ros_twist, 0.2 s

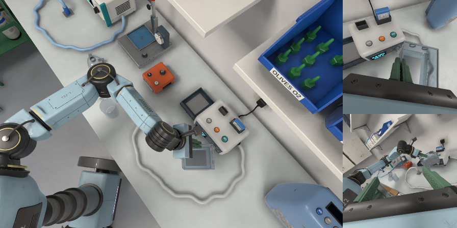R 420 -56 337, -3 100 -7, 96 0 -30, 110. L 578 322 183, 64 8 -76, 13 -99 0, 3. Camera 469 190 939, 0 30 -95, 99 12 4

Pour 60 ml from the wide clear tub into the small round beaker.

right_twist: {linear: {x: 0.000, y: 0.000, z: 0.000}, angular: {x: 0.00, y: 0.00, z: 0.00}}
right_gripper: {position: 0.110}
left_twist: {linear: {x: -0.163, y: 0.151, z: 0.020}, angular: {x: 0.01, y: -0.02, z: -0.59}}
left_gripper: {position: 0.000}
